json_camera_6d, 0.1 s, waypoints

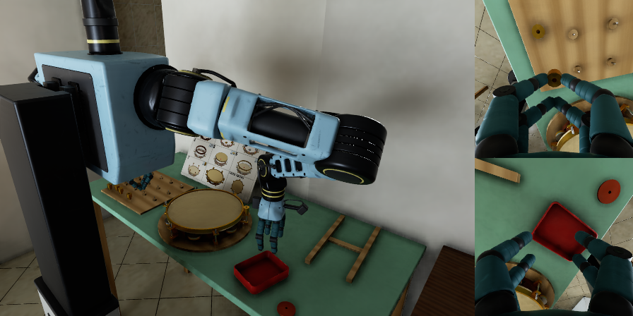R 92 223 868, 0 93 38, -33 36 -87, 56, tips 19 -36 131, 19 36 131, -19 35 131, -19 -36 131. L -372 105 1207, 1 92 39, 81 -24 54, 13, tips 19 15 130, 19 -14 130, -19 -5 128, -19 6 128. Base. Camera 651, 0 -92 -38
{"right": {"position": [0.092, 0.223, 0.868], "rotation": [0.943, 0.125, -0.308, -0.333, 0.357, -0.873], "gripper": 0.056, "thumb": [0.019, -0.036, 0.131], "index": [0.019, 0.036, 0.131], "middle": [-0.019, 0.035, 0.131], "ring": [-0.019, -0.036, 0.131]}, "left": {"position": [-0.372, 0.105, 1.207], "rotation": [-0.586, -0.306, 0.750, 0.810, -0.236, 0.537], "gripper": 0.013, "thumb": [0.019, 0.015, 0.130], "index": [0.019, -0.014, 0.130], "middle": [-0.019, -0.005, 0.128], "ring": [-0.019, 0.006, 0.128]}, "base": [0.000, 0.000, 0.000]}

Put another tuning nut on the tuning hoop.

{"right": {"position": [0.092, 0.223, 0.868], "rotation": [0.943, 0.122, -0.310, -0.333, 0.354, -0.874], "gripper": 0.055, "thumb": [0.019, -0.036, 0.131], "index": [0.019, 0.036, 0.131], "middle": [-0.019, 0.035, 0.131], "ring": [-0.019, -0.035, 0.131]}, "left": {"position": [-0.306, 0.107, 1.147], "rotation": [-0.590, -0.302, 0.749, 0.807, -0.232, 0.543], "gripper": 0.000, "thumb": [0.019, -0.001, 0.123], "index": [0.019, 0.012, 0.116], "middle": [-0.019, 0.015, 0.117], "ring": [-0.019, -0.014, 0.117]}, "base": [0.000, 0.000, 0.000]}
